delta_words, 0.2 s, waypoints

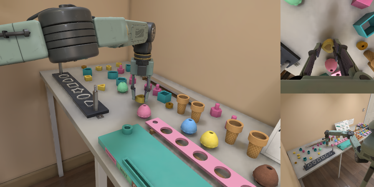R 19 325 713, 0 100 0, 100 0 0, 37. Base. Camera 370, 2 41 91, 100 -6 0

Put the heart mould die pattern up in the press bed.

R left 23 up 37 away 12 ccw 2 close 35
